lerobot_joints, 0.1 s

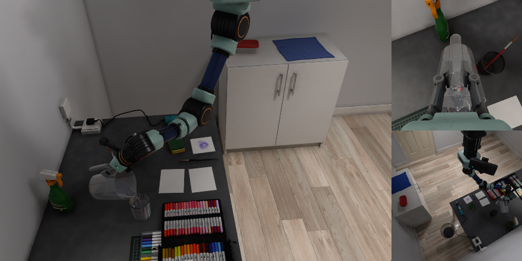R joints -48 34 73 -42 -89 -115, 501 332 229, 65 -27 -71, -38 -92 0, 19. Torso joints 408. Base. Camera 214 1187 1107, -4 -76 -64, -100 8 -4
{"j1.pos": -48.5, "j2.pos": 33.6, "j3.pos": 72.6, "j4.pos": -41.9, "j5.pos": -88.8, "j6.pos": -115.0, "grip.pos": 20, "t1.pos": 407.9, "forward.pos": 0.0, "left.pos": 0.0, "turn_left.pos": 0.0}

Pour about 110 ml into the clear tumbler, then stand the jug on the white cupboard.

{"j1.pos": -48.8, "j2.pos": 33.3, "j3.pos": 73.1, "j4.pos": -42.6, "j5.pos": -88.8, "j6.pos": -114.8, "grip.pos": 0, "t1.pos": 408.0, "forward.pos": 0.0, "left.pos": 0.0, "turn_left.pos": 0.0}
